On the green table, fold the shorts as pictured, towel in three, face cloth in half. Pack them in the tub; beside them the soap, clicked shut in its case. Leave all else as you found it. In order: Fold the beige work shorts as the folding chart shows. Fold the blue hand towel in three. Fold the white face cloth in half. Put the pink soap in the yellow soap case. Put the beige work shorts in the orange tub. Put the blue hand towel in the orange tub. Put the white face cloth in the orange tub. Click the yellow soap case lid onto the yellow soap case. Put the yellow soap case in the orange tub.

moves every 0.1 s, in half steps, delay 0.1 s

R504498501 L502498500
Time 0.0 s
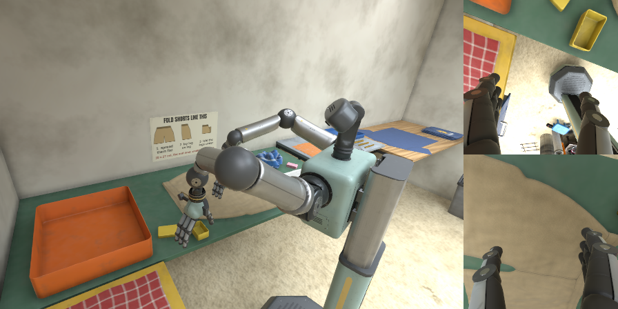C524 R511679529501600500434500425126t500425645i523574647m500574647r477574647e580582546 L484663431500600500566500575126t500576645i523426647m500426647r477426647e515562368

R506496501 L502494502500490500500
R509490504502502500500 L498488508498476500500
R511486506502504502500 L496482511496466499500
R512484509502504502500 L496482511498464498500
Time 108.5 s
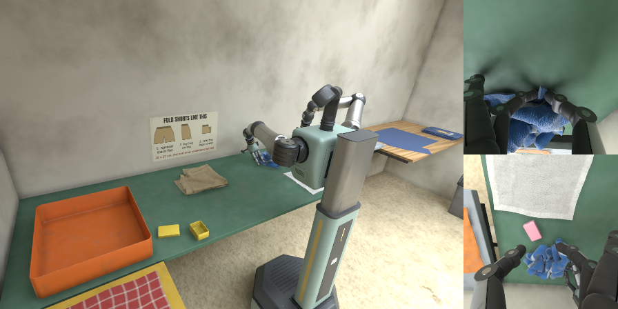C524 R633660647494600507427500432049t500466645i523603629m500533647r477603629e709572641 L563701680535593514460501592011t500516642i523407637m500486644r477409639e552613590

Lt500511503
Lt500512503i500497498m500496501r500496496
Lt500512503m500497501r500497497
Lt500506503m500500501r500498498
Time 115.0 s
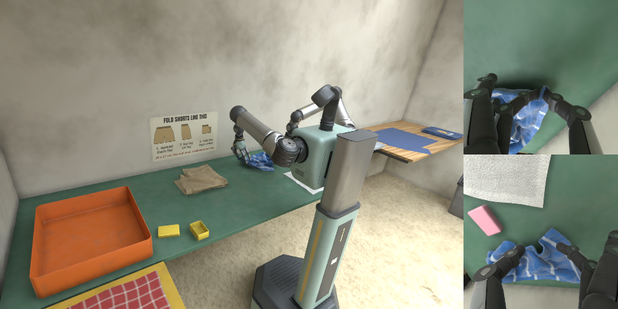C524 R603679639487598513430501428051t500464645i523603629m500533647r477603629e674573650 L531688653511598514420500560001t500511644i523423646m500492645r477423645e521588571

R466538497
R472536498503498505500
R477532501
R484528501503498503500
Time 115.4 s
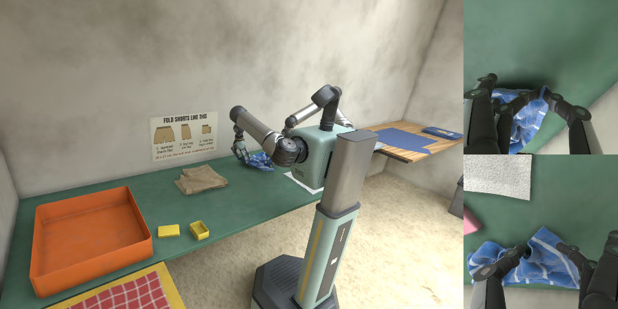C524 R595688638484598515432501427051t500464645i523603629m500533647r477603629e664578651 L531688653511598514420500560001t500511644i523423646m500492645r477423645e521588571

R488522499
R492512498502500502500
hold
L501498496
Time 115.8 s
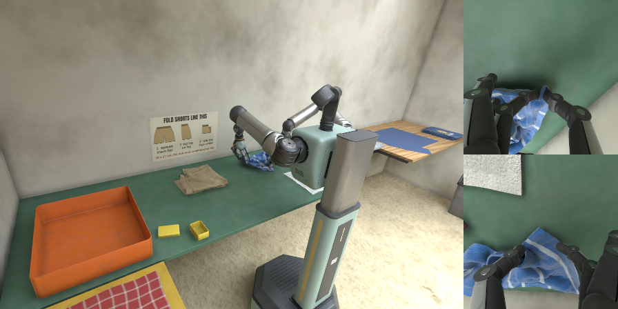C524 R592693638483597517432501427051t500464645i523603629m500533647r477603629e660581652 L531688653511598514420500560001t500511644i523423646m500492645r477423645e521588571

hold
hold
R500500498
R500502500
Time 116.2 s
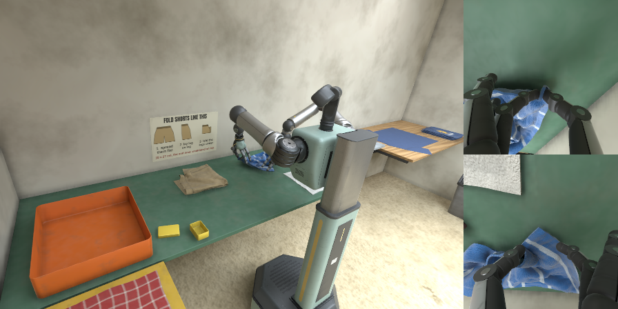C524 R592693639483597517432500427051t500464645i523603629m500533647r477603629e660581652 L531688653511598514420500560001t500511644i523423646m500492645r477423645e521588571

R500508500
R498514502498500502500
R496518501
R498520502
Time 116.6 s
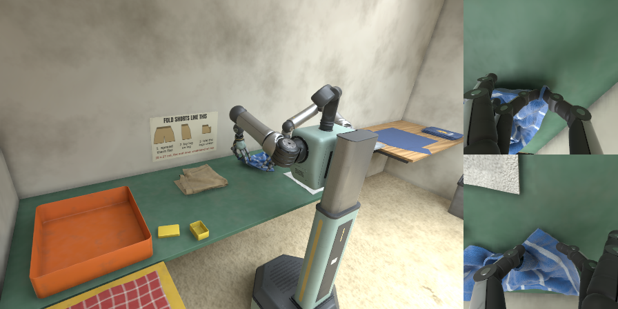C524 R591695639482597516432499427051t500464645i523603629m500533647r477603629e660583653 L531688652511598514420500560001t500511644i523423646m500492645r477423645e521588571

R498522502500498502500
R496522501
R498520502
R498516500e488506499
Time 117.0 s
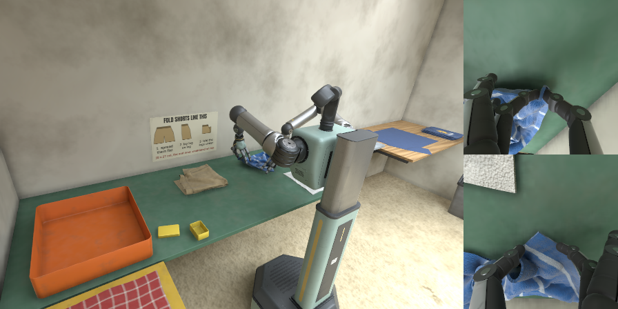C524 R590700640481597515432499426051t500464645i523603629m500533647r477603629e659587654 L531688653511598514420500560001t500511644i523423646m500492645r477423645e521588571

R498512500e492506500
R498508500
hold
Rm500501500
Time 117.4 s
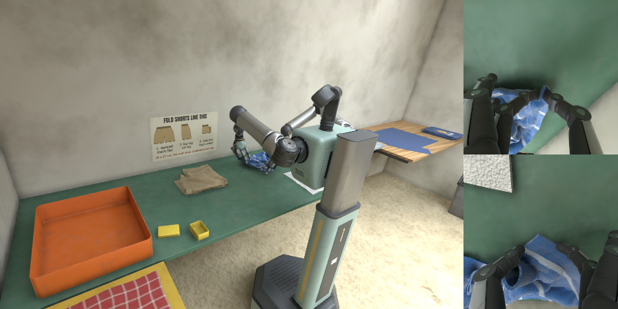C524 R590702640481597516433499426052t500464645i523603629m500533647r477603629e658588654 L531688652511598514420500560001t500511644i523423646m500492645r477423645e521588571

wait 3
Rt500501500m500499500
Rt500504500m500494499
Rt500511498i500497502m500483496r500497502
Rt500519496i500494505m500472492r500494505
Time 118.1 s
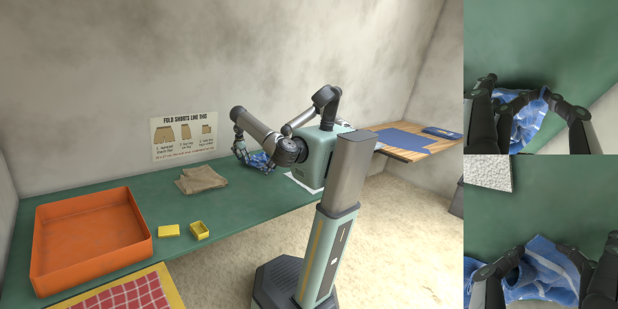C524 R590702640482597516432499426049t500464644i523603629m500531646r477603629e657588654 L531688652511598514420500560001t500511644i523423646m500492645r477423645e521588571

Rt500524494i500494505m500470489r500494505
Rt500519496i500494505m500481494r500494505
Rt500510499i500494505m500495501r500494505
Rt500503501i500493505m500504505r500493505
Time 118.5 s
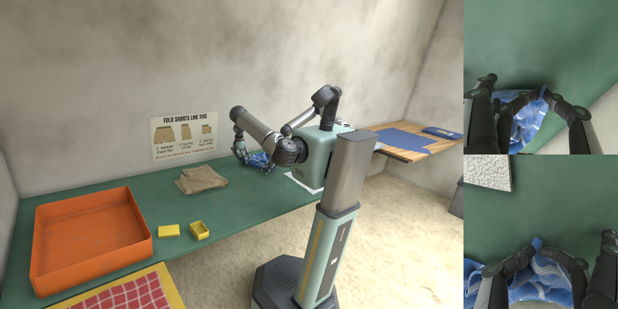C524 R590703640481597516433499426003t500484641i523596635m500504638r477596635e657588654 L531688653511598514420500560001t500511644i523423646m500492645r477423645e521588571

Rt500501502i500493505m500506505r500493505
Rt500499502r500495503
Rt500496502i500501499m500508503r500501499
Rt500490503i500509493m500514504r500509493
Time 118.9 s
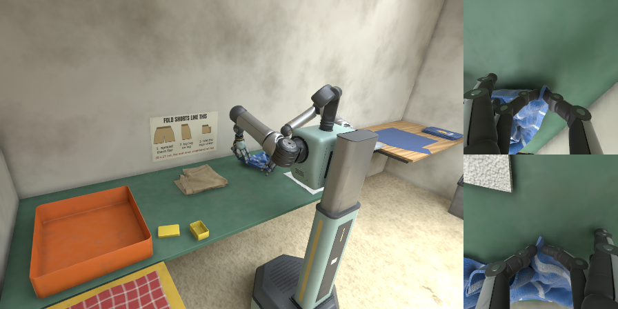C524 R590703640481597515433499426005t500485642i523589640m500508643r477589640e658588654 L531688652511598514420500560001t500511644i523423646m500492645r477423645e521588571

Rt500486503m500518504r500511492
Rt500485503i500511492m500518504r500511491
Rt500486502i500507494m500516503r500507494
Rt500488502i500505496m500514502
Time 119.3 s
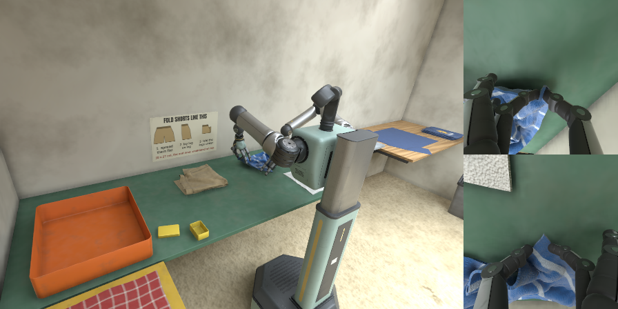C524 R590702640481597515433498426027t500476644i523599632m500521645r477600632e658588654 L531688652511598514420500560001t500511644i523423646m500492645r477423645e521588571

Rt500490501m500513502
Rt500495501m500506501
Rt500505499i500499501m500491499r500499501
Rt500516496i500496503m500476493r500495504
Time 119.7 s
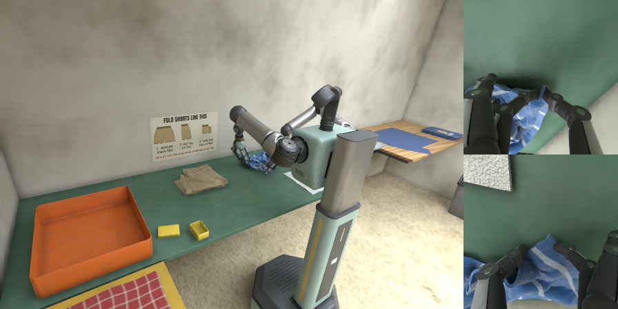C524 R590702640481597515433498426041t500470645i523603629m500528646r477602629e658588654 L531688652511598514420500560001t500511644i523423646m500492645r477423645e521588571

Rt500525492i500493506m500464486r500494505
Rt500524492i500493505m500469486r500494505
Rt500516495i500494505m500483494r500494505 L500498498
Rt500507499i500494505m500496501r500494505
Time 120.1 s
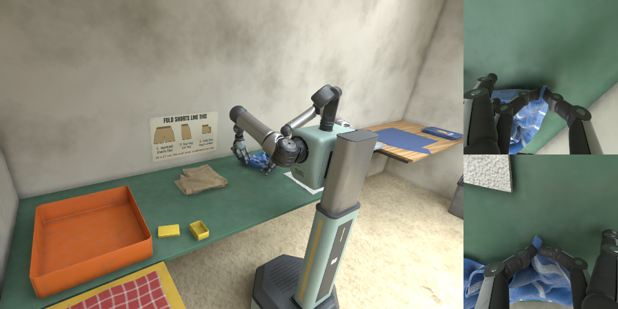C524 R590703640481597515433499426000t500486641i523596635m500503638r477597634e658589654 L531688653511598514420500560001t500511644i523423646m500492645r477423645e521588571

Rt500506500i500497503m500498502r500496503
Rt500500501i500502498m500505503r500502498
Rt500493503i500505496m500514505r500507494
Rt500490503i500507495m500516505r500510492
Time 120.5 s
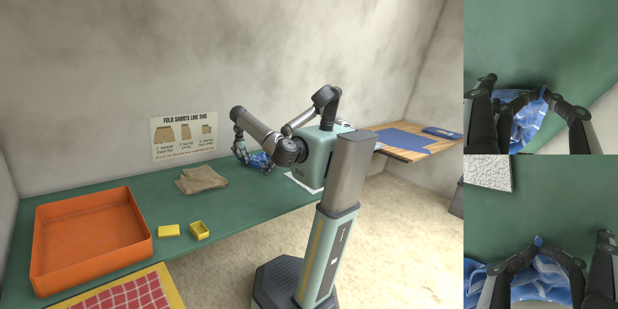C524 R590703640481597515433499426000t500487642i523593637m500505642r477593637e658588654 L531688653511598514420500560001t500511644i523423646m500492645r477423645e521588571

Rt500488504i500508493m500517505
Rt500489503m500515504
Rt500490503m500513504
Rt500491502m500511503r500501499
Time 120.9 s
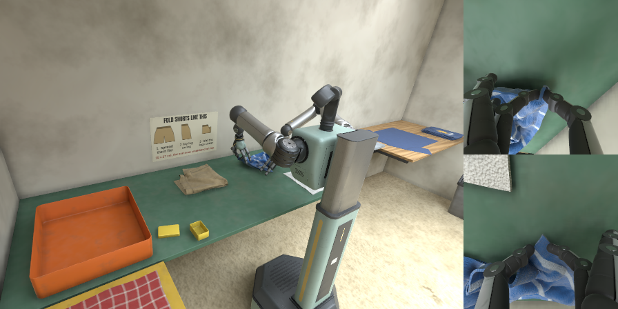C524 R590702640481597515433498426021t500480644i523599632m500519645r477602630e658588654 L531688652511598514420500560001t500511644i523423646m500492645r477423645e521588571

Rt500500501m500500501
Rt500509497i500502498m500488496r500497502
Rt500517494i500499501m500476490r500494505
Rt500522491i500496503m500470486r500494505
Rt500520491i500494504m500475487r500494505
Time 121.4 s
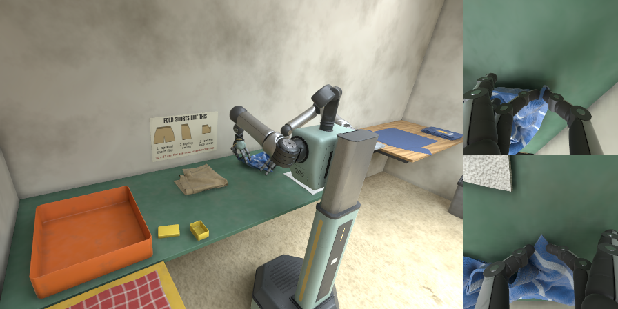C524 R590702640481597515433499426011t500483643i523598634m500511643r477600631e658588654 L531688653511598514420500560001t500511644i523423646m500492645r477423645e521588571

Rt500513495i500494504m500485494r500494505
Rt500515494i500493504m500483492r500493505
Ri500493504r500493504
Rt500516493i500493504m500481489r500493504
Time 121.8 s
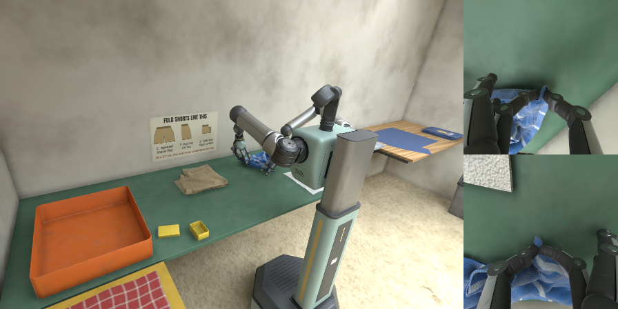C524 R590703640481597515433499426000t500490641i523591638m500503641r477593637e658588654 L531688653511598514420500560001t500511644i523423646m500492645r477423645e521588571

Rt500510496i500493504m500487493r500493504
Rt500512495i500493504m500484492r500493504
Rt500514494i500493503m500481490r500493504
Rt500517492m500477487r500494503
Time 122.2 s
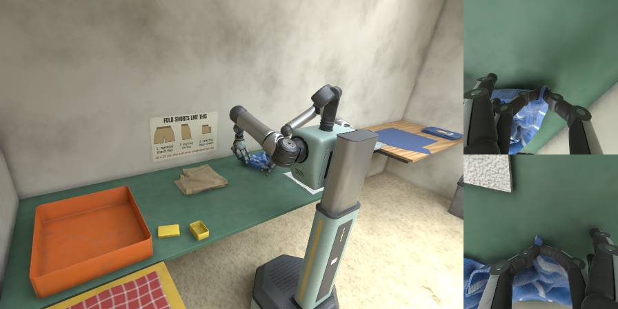C524 R590703640481597515433499426000t500491642i523584642m500504642r477585642e658588654 L531688653511598514420500560001t500511644i523423646m500492645r477423645e521588571

Ri500495502m500477486
Rt500518491m500476486
R500502498500500500500m500476485r500498501
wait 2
R500498498t500515492i500500501m500478487r500502499
